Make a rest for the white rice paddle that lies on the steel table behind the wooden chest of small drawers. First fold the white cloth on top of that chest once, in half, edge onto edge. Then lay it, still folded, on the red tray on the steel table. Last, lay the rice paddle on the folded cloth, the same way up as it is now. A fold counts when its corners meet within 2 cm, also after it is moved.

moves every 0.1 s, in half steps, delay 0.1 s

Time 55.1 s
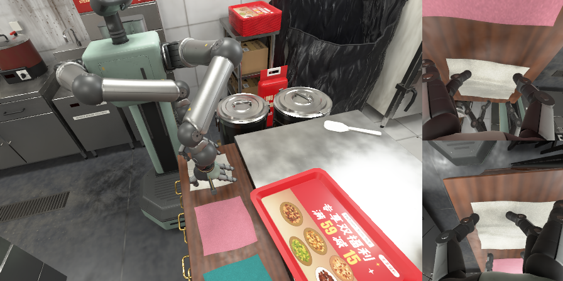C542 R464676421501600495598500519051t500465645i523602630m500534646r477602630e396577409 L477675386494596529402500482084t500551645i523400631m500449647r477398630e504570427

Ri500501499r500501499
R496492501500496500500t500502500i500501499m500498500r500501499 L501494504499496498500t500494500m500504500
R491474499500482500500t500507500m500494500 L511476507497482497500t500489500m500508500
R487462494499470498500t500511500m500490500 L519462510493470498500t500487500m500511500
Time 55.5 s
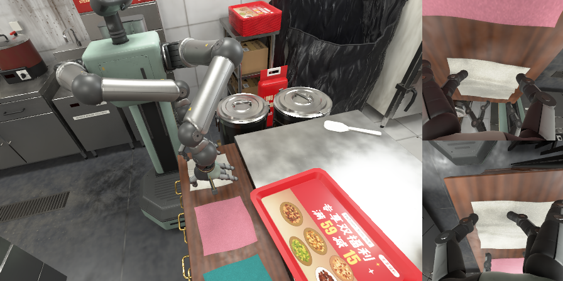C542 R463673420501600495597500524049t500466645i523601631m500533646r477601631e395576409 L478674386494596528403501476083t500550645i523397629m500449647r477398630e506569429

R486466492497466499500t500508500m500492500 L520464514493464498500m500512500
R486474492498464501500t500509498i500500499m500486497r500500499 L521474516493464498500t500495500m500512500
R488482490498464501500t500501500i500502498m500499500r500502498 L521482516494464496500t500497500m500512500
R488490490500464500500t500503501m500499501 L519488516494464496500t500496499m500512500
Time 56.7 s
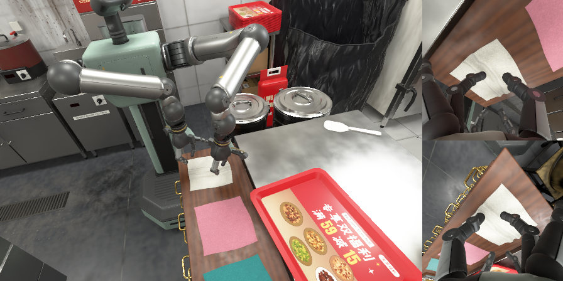C542 R458667412507600496549500587028t500476645i523602629m500522647r477602629e385565405 L491667396489599506451500413023t500526644i523399630m500485644r477398630e530570454

R496504484499464498500 L506502521497464492500t500493498i500500501m500506498r500501500
R498504484499464498500 L508506523497464492500t500501501i500499500m500497501r500498498
R500506483499464498500 L506506523497464492500t500499501r500496496
R502506482499466498500 L504506522500464494500
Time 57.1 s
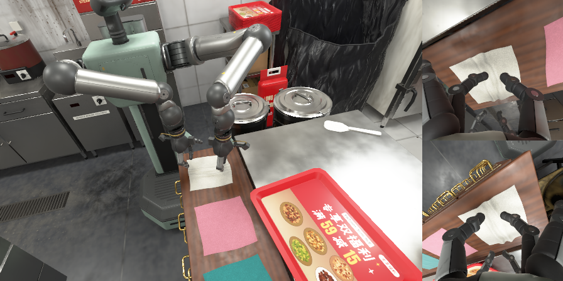C542 R458669408509600498523500597028t500477645i523602629m500522647r477602629e384564405 L493669401493600501477500403025t500524645i523398630m500481646r477402633e534572459

R502504482499466498500e504492505 L504506522500466494500i500499499r500498498
R503504484500464500500 L501504521499466492500
R503506484499464498500 L500504523499464492500r500495496
R503506486499470498500 L501504519500468494500e501500502
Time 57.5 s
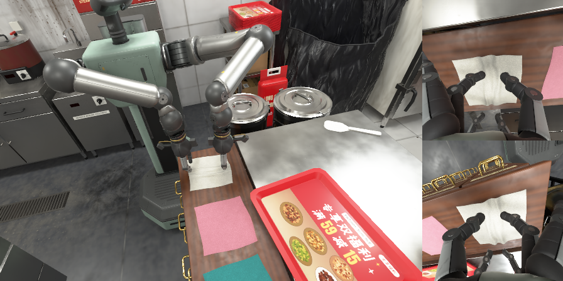C542 R459670404510599501496500600028t500477645i523602629m500522647r477602629e384563406 L494670405499600500504500400027t500523645i523399630m500479647r477403634e535574462

R502502493497484499500 L500502511e501496502
L497500503499496498500
R496498501500500500500
hold
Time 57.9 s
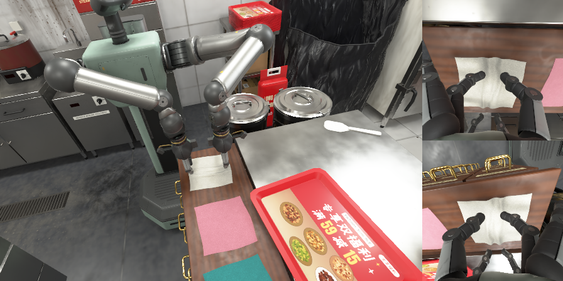C542 R460671403510599501489500599028t500477645i523602629m500522647r477602629e385563406 L494671406500600499512499401027t500523645i523399630m500479647r477399630e535573462

R498498501
R499502503t500503500m500497500 L499500503t500497500i500499499m500503500
R500510504502500499500t500506500m500494500 L500508504t500494500m500505500
R498518507 L500518506m500505500
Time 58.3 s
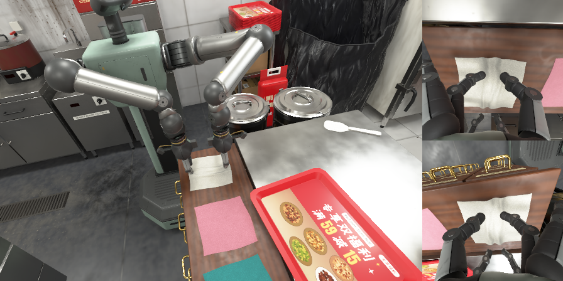C542 R460672403510599502489500599023t500479645i523602629m500520647r477602629e385564406 L494672407500600499512499401023t500521645i523399631m500481647r477398630e535573462

R498522505t500506500m500494500 L500522504t500494500m500505500
R499522503t500506500m500494500 L499522503t500494500m500505500
R498520501500500500500t500506500m500494500 L498518501500500500500t500494500m500505500
R498516501t500506500m500494500 L496516501t500494500m500505500
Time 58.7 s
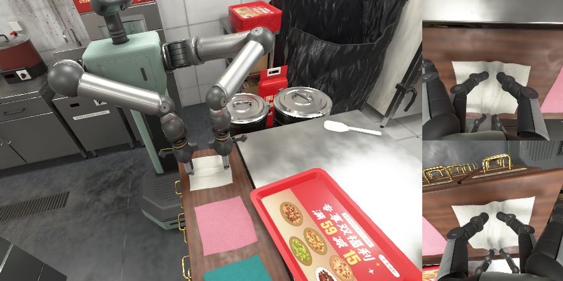C542 R460677403510599502489499599010t500485645i523602629m500513647r477602629e386567405 L495677407500600500512500401010t500514645i523399631m500487647r477398630e535576461

R498512501t500506500m500494500 L497512503t500494500m500505500
R496510501t500506500m500494500e502520495 L499510503t500494500m500505500
R497510503t500506500m500494500e499524492 L498510501t500494500m500506500
R498508501t500506500m500494500e500520494 L496508501t500494500m500506500
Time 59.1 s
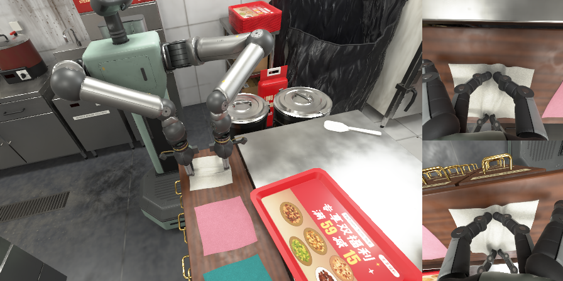C542 R460679404510599502489499599000t500491645i523602629m500507647r477602629e386569404 L495679407500600500512500401000t500509645i523399631m500492647r477398630e535577460

Rt500506500m500494500e504512499 Lt500495500m500506500
Rt500502499m500496498 Lt500499500m500506500
Rt500507497i500498502m500489495r500498502 Lt500495498m500507497
Rt500512494i500494505m500482491r500494505 Lt500490495i500501501m500513493r500502501
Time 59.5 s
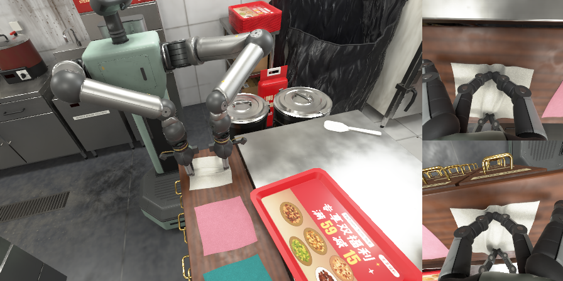C542 R460679403510599502489500599000t500493646i523602629m500505648r477602629e386571404 L494679407500600499512499401000t500507646i523399631m500495648r477398630e535577460

R498506505502502499500t500514494m500480490 L500506500502502499500t500486494i500504504m500519490r500505504
R497504510502510499500t500513494i500494505m500480490r500494505 L500504496502512499500t500486494i500507506r500508506
R495502515504518499500i500494505r500494505 L499502492500520500500t500487494i500507506r500506505
R495502517504524499500i500493505r500493505 L500502487500522500500i500506505r500503502
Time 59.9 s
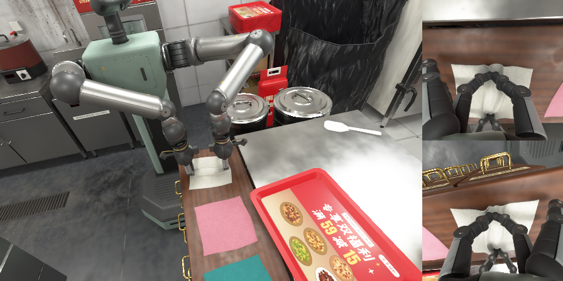C542 R460679405511599502496498600000t500493645i523595635m500505648r477595635e385572403 L494679406500600500503500400000t500505645i523405636m500494648r477409639e535577459

R497504516504524499500i500493505r500493505 L498502484500524500500i500505504r500501501
R499504520504526499500i500494504r500494504 L496502484500526500500r500501501
R497502520506528498500i500494504r500494504 L496502484500528500500i500502502r500503502
R497502520506528498500 L494502483500530500500r500502501e489492483
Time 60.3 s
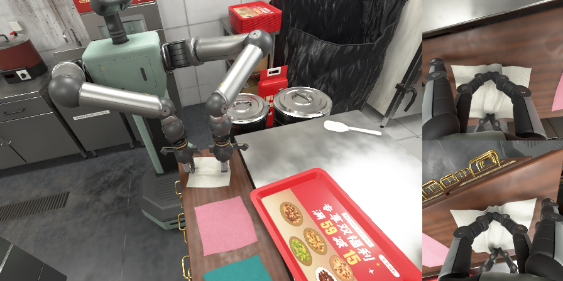C542 R460679408513599502516496599000t500493645i523588641m500505648r477588641e383574401 L494679402500600500485500401000t500505645i523411640m500494648r477411640e533576456

R501502519506530498500 L494502483500530500500e486490480
R501502521506530498500i500499500r500499500 L493504481500530500500i500502501
R503502520506530498500 L491502482500532500500i500503502
R503502520508532497500i500499500r500499500 L490502484500532500500i500503502
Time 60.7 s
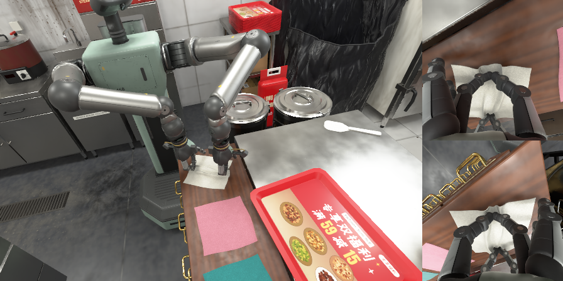C542 R461679411515599503537492592000t500494645i523584642m500505648r477584642e382577400 L493679398500600500462500407000t500505645i523413641m500494648r477416643e530574452

R505502519508532497500i500497501r500497501 L489502483500532500500i500503501
R505502519506532498500i500496502r500496502 L487502483500532500500i500501500
R508502521506532498500i500496502r500496502 L486502484498534501500i500501500
R509502518508532497500i500496502r500496502 L486502484498534501500i500504502
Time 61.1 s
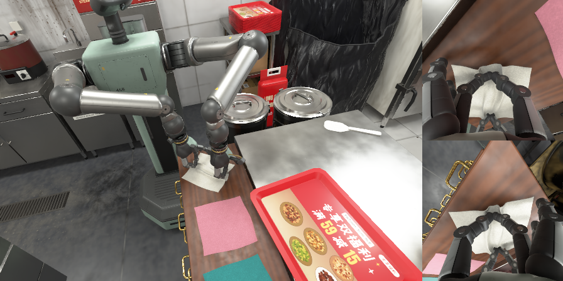C542 R462679415517598503558487580000t500494645i523581644m500505648r477581644e382580399 L491679394500600500441500419000t500505645i523415642m500494648r477416643e528573449

R511502517508532497500 L486502486500532500500e489506483
R510502516508532497500 L484502487500534500500i500504502e492514484
R512502515508532497500 L483502487500532500500i500503501
R512502515508532497500 L481502488500532500500
